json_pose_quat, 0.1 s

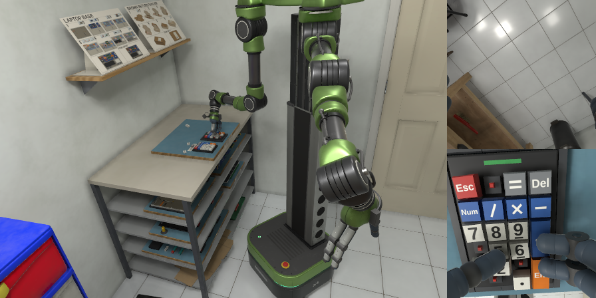R 202 -503 47, -1 -1 -100, -74 -67 2, 25, tips 0 -22 130, 12 21 131, -12 21 131. L 468 760 334, 0 0 -100, -100 0 0, 126, tips 0 75 145, 12 -74 147, -12 -74 147. Base. Camera 931 1069 906, -38 -78 -49, -87 48 -10
{"right": {"position": [0.202, -0.503, 0.047], "rotation": [0.007, 0.915, -0.404, -0.003], "gripper": 0.025, "thumb": [0.000, -0.022, 0.130], "index": [0.012, 0.021, 0.131], "middle": [-0.012, 0.021, 0.131]}, "left": {"position": [0.468, 0.760, 0.334], "rotation": [0.003, 0.707, -0.707, 0.000], "gripper": 0.126, "thumb": [0.000, 0.075, 0.145], "index": [0.012, -0.074, 0.147], "middle": [-0.012, -0.074, 0.147]}, "base": [0.000, 0.000, 0.000]}

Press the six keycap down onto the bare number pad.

{"right": {"position": [0.193, -0.512, 0.053], "rotation": [0.053, 0.913, -0.403, -0.023], "gripper": 0.026, "middle": [-0.012, 0.020, 0.131]}, "left": {"rotation": [0.004, 0.707, -0.707, 0.000]}}
